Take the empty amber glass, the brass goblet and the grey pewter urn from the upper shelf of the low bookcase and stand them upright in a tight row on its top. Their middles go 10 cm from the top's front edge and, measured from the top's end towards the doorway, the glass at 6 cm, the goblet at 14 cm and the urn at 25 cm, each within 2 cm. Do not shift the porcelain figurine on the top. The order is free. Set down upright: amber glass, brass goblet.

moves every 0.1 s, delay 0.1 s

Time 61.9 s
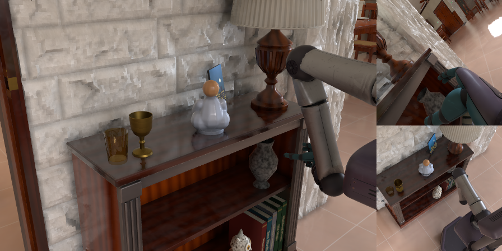C522 R590640546440512579580499560088t515496625i524598625m506598625r490540566l478539560e575553505

R492527550
R483523546
R480517537
R483511526
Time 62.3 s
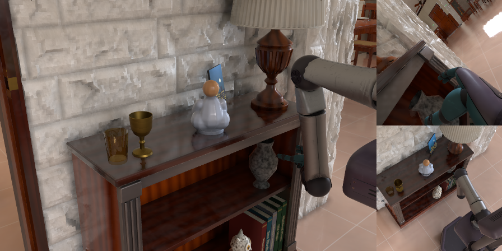C522 R588649563443510582582500557088t515496625i524598625m506598625r490540566l478539560e580561507

R489505514
R495502506
hold
hold
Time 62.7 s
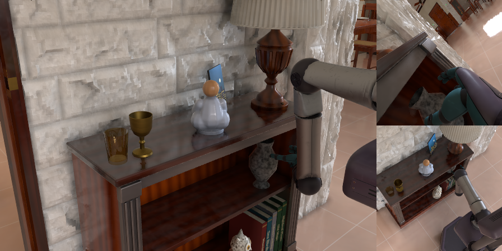C522 R584651569443510582582500557088t515496625i524598625m506598625r490540566l478539560e580563507

hold
R495499506
R490500514
R484500524
R481500529t500504500i500495500m500495500e496505498
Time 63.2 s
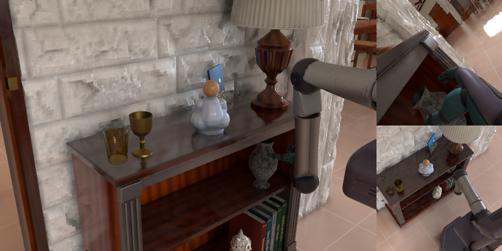C522 R582652572443510582582500557088t515496625i524598625m506598625r490540566l478539560e579563507

R479500532
R478500531t500504500i500495500m500495500
R481500528t500504500i500495500m500495500
R484500522t500504500
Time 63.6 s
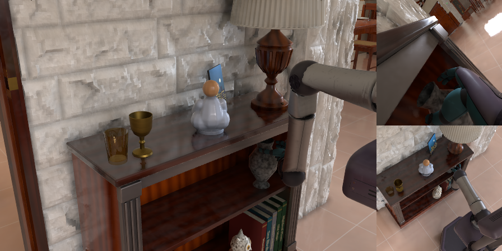C522 R574652583443510582582500557077t515500625i524592625m506593625r490540566l478539560e579564507

R491499513t500501500i500501500m500499500
Rt500506500i500497500m500497499r500500499l500500499
Rt500517500i499491500m500491499r500500497l501500497
Rt501519499i499489500m500490499
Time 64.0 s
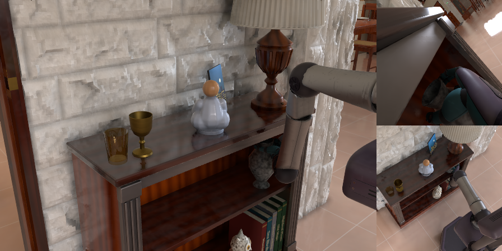C522 R571652588444511582582501557068t515506625i524589625m506588625r490540565l478539559e579565507

Rt501522498i499488500m500490499r500500497l501501497
R500499500t501521497i499486500m500491499r500500497
R500497500t502526495i499480498m500485498r500500497l500500498
R500493500r500500497l500500498
R501489498t503527494l500500498
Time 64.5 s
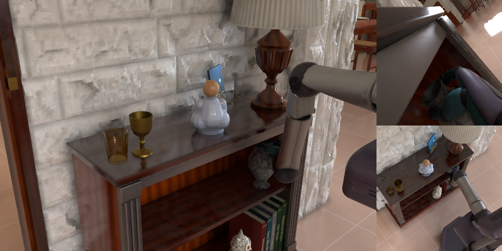C522 R571652588443511582582501557055t514513625i523585626m506581625r490540560l479540555e579565507

R502485497t504529494r500501497l500501498
R502487498i500484498l500501498
R502492499501500500500
Rt506529494r499501499l500501498
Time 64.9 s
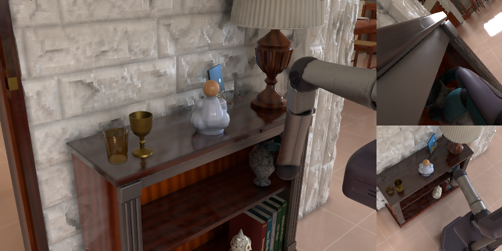C522 R571648587443511582582501557055t513512625i523584625m506581625r490541557l479541552e578562507

hold
R500498499
Rr500502499
hold
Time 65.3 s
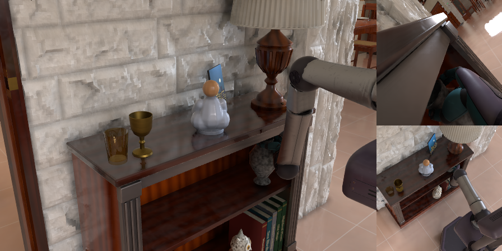C522 R572648588443510582582500557055t514512624i524584625m506581625r490542557l478542551e578561507

hold
R499498499
hold
hold
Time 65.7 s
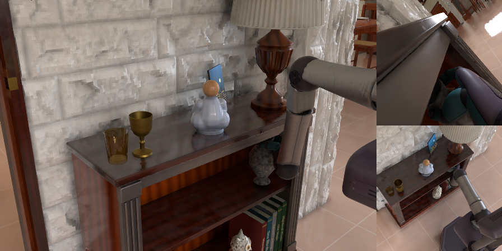C522 R571648587443510582582500557055t514512624i524584625m506581625r490543556l478542551e578561507

Rt507529494i499483498m499488497
hold
hold
R506497492
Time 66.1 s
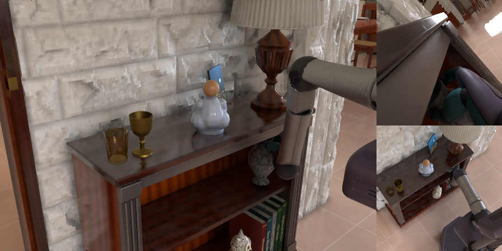C522 R571648587443510582582500557055t516512624i523584625m506580625r490543556l478542551e578561507

R512497483
R521496471
R528495461
R534493452500498500500e501493501
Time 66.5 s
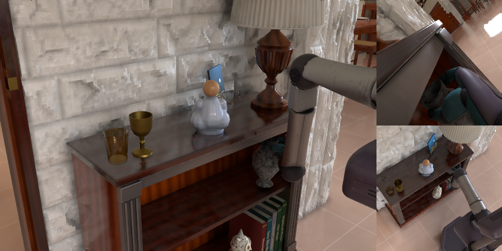C522 R576647581444511582582500557055t516512624i523584625m506580625r490543556l478542551e578560507

R537491447500495500500e500496500
R538490445500494500500t504530494
R535486444501493501500
R526480444501492501500
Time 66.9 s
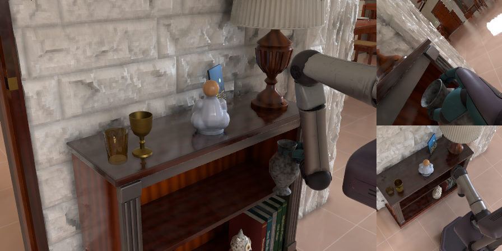C522 R588645562439511579579500561055t515512624i523584625m506580625r490543556l478542551e579557507

R513470445501491501500
R495460452501492500500
R481454459501492500500
R471451465500493500500e478460482
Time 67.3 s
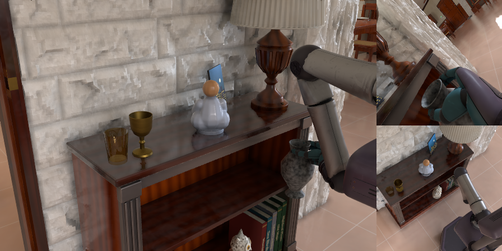C522 R591634543432511573573500568055t515512624i523584625m506580625r490543556l478542551e578554507

R467450468500493501500
R465449469501493501500
R465450469501493501500
R465450470501493500500
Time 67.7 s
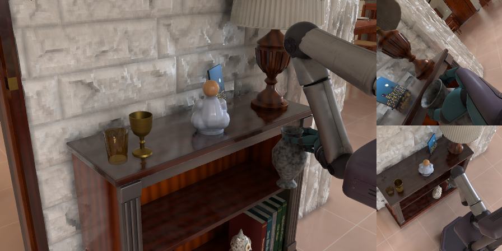C522 R579617532426511567567500574055t515512624i523584625m506580625r490543556l478542551e571538500

R465450470500493500500
R465449470501493500500e494443461
R465449470501492501500e498442457
R465450470500493501500
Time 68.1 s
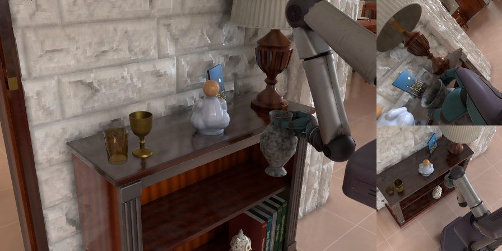C522 R566599521421511560561500579055t515512624i523584625m506580625r490543556l478542551e567518489

R466450470500493500500
R466450470500493500500
R466450471501493500500
R465450471501493501500
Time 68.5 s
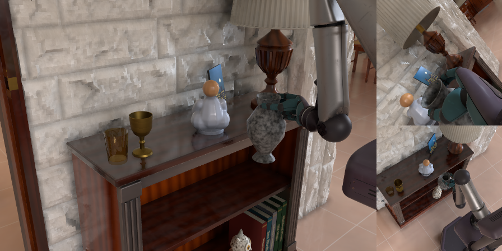C522 R553581510416511553554500584055t515512624i523584625m506580625r490543556l478542551e571496471

R462452473501492501500
R457455477500492501500
R451461484500492500500
R444470493500492500500
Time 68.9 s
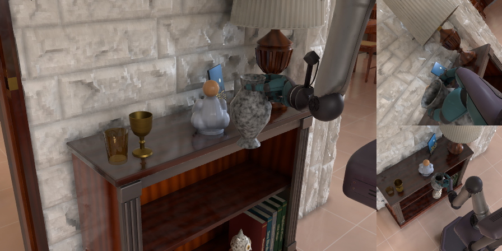C522 R538565501412510546546500589055t515512624i523584625m506580625r490543556l478542551e585479453

R439479501500491500500
R437489510500492500500
R437497517500492500500
R438503522500493500500
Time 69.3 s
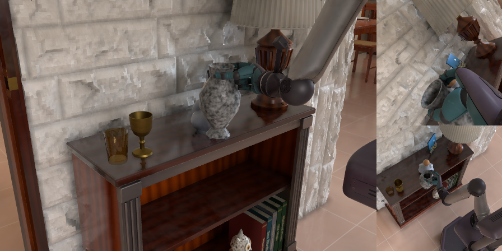C522 R516559502408510537537500593055t515512624i523584625m506580625r490543556l478542551e588476448

R440505523500493500500
R444506522501494500500
R451508520501495501500
R464515516500496501500
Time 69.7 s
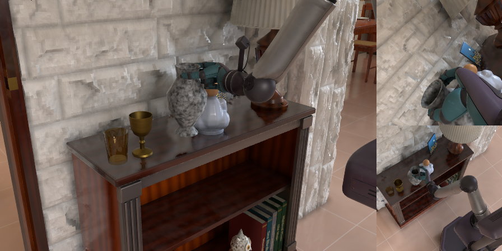C522 R494561509405510529529500596055t515512624i523584625m506580625r490543556l478542551e579482455

R478521511
R491520507
R497516503
R500510501
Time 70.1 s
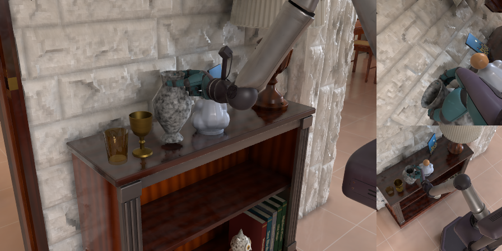C522 R485568513404510526526500596055t515512624i523584625m506580625r490543556l478542551e571490461

R501508500
R502505500
hold
hold
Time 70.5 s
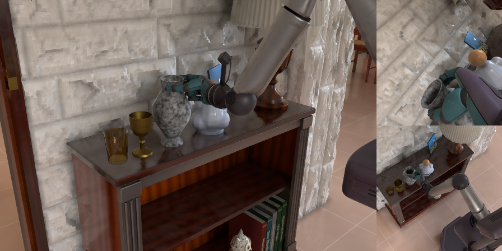C522 R485571513404510526526500596055t515512624i523584625m506580625r490543556l478542551e568492462

R502500500t503522497i499487499m500491498
Rt501508500i500496500m500497500
Rt500499500i500501500m500501500
Rt500497500i500503500m500503500
Rt500496500i500505500m500505500
Rt500488499i500512500m500513500r500498503l500499504
Rt500491499m500510500r500497504l500499503
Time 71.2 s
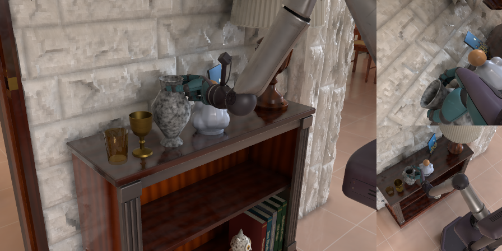C522 R485571513404510526526500596062t516508625i523587625m506583625r490543556l478542551e568492462

Rt500495500i500503500m500506500r500499505l501498505
R502499500i500497500r500499503l500500503
R508498498t500501500l500500503
R516497496r500500502l500500503
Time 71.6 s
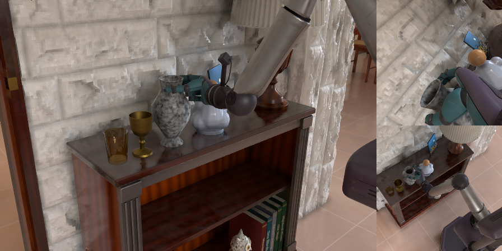C522 R485571513404510526526500596079t515500624i523595626m506593625r490541561l478540556e568492462

R527496493r500500502l500500502
R536496491t500494500i500506500m500506500r500500502
R543493489t500487499i500510499m500513500r500500502l501500501
R546491488r500500502
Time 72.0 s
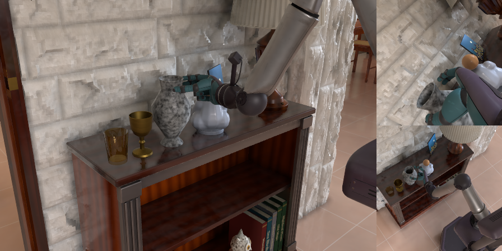C522 R493570511404510526527500596081t515499624i524595626m506595625r490540564l478540558e572489461

R549486487i500506499r500500502l501499501
R551483486500500500500
R549482487
R543484489
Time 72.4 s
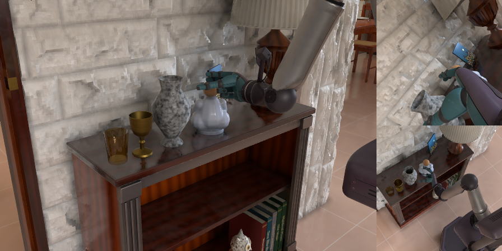C522 R510566506404510526527500596096t515488623i524606624m506606625r490540566l479539560e581482457

R532488492
R522491495
R512495497
hold
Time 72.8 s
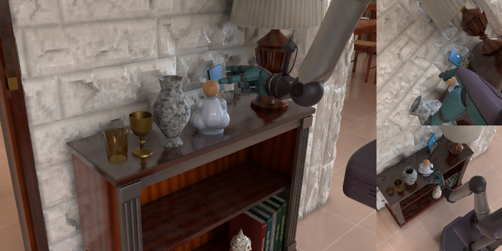C522 R522561503404510526527500596096t515488623i524606624m506606625r490540566l479539560e590477452

hold
hold
hold
hold
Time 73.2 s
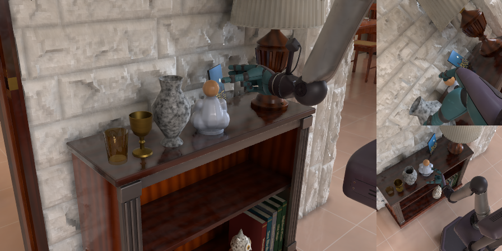C522 R523561502404510526527500596096t515488623i524606624m506606625r490540566l479539560e591476452

R502499500
hold
hold
hold
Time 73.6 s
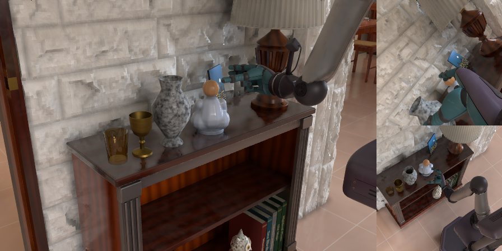C522 R523561502404510526527500596096t515488623i524606624m506606625r490540566l479539560e591476452

hold
hold
hold
hold
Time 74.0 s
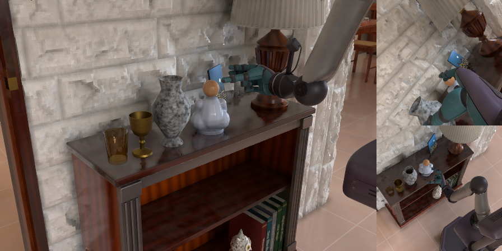C522 R523561503404510526527500596096t515488623i524606624m506606625r490540566l479539560e591476452

done
